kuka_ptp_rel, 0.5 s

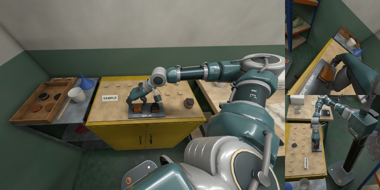R joints 104 73 -118 126 97 -40 -21, 408 -152 88, 0 0 -100, 40 92 0, 56, tips 15 11 125, 24 82 125, 7 82 125, -10 40 65, -22 39 59. Torso joints 746. Base. Head -27 51. Camera 120 -39 562, 56 -28 -78, -45 -89 0

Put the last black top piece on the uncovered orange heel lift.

PTP_REL {A1 -2.99, A2 -7.06, A3 5.17, A4 -22.83, A5 24.78, A6 -12.85, A7 -36.44}
GRIP(58.4)
SET_little({little_x 0.7, little_y 0.0, little_z 1.1})
